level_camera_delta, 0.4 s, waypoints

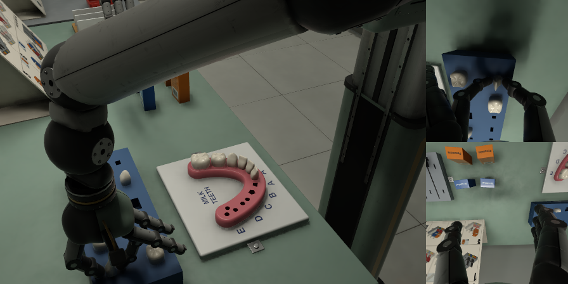R -212 328 876, 0 100 0, 43 0 -90, 126, tips 0 -75 145, 23 74 147, 0 74 147, -23 74 147. L -151 530 386, 0 100 0, -91 0 -40, 16, tips 0 18 145, 23 -103 129, 0 -15 147, -23 -100 131. Base. Camera 599, 0 61 79, 100 0 0

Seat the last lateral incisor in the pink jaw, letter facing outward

R500500500i500500500 L500500500500500500484t500496499i500501501m500508498r500498498 B500500500
